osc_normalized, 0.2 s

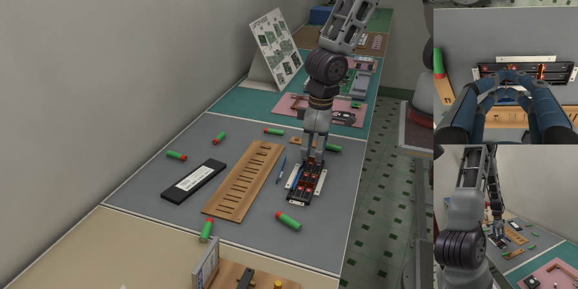R 587 313 53, 1 -1 -100, -2 100 -1, 0, tips 18 -6 146, 18 7 146, -18 7 146, -18 -6 146. Base. Camera 459 1222 583, 36 -80 -49, -91 -41 0

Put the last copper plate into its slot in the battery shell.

[-0.012, 0.000, -0.032, 0.000, 0.000, 0.000, 1.00, 0.000, 0.000, 0.000, 0.000, 0.000, 0.000, 0.000, 0.000, 0.000, 0.000, 0.000, 0.000, 0.000, 0.000, 0.000]
